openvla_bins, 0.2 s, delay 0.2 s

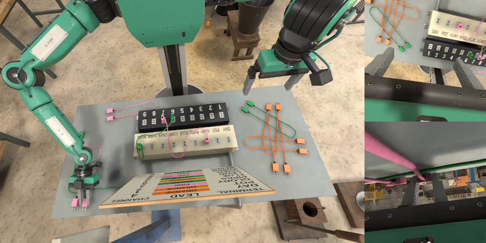R -434 358 752, 0 100 7, 100 1 -7, 24. L 241 -96 477, 7 43 90, -99 11 2, 110. Camera 818, -7 -44 -90

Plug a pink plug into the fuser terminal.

128 108 95 151 140 145 0 128 128 128 128 128 128 255
